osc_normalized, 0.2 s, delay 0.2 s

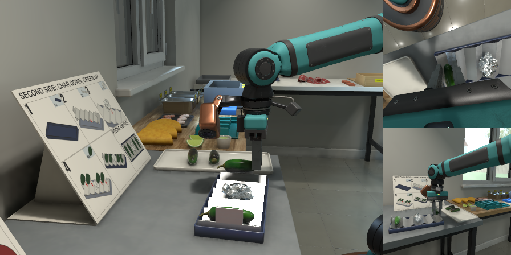R 513 118 71, -4 1 -100, 27 96 0, 24. Camera 699 957 359, -4 -97 -23, -100 4 -1

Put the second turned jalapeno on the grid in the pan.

[0.000, -0.001, -0.014, -0.003, 0.004, 0.006, 0.57]
